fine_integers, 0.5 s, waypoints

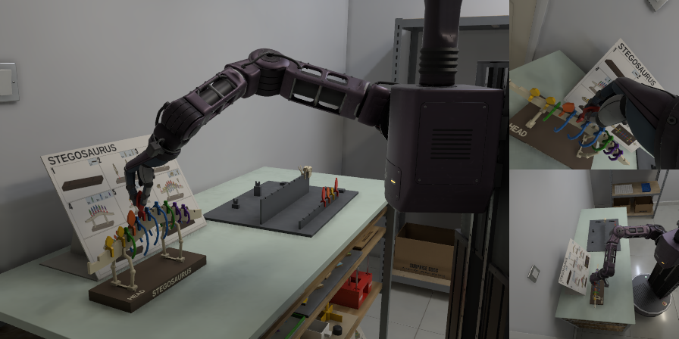R 619 -46 191, 4 -3 -100, 90 -44 5, 0, tips 13 32 105, 20 44 106, 5 45 106, -8 36 47, -18 35 43. Base. Camera 342 908 474, 4 -97 -22, -100 -4 0
61924,-4622,19051,26258,16435,307,4,1252,3217,10453,2020,4444,10570,531,4518,10551,-814,3599,4721,-1802,3466,4294,0,0,0

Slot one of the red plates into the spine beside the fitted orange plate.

61873,-4597,18156,26257,16435,302,0,1342,4256,10072,1930,3841,10375,452,3953,10257,-830,3536,4689,-1771,3467,4291,2,-23,1
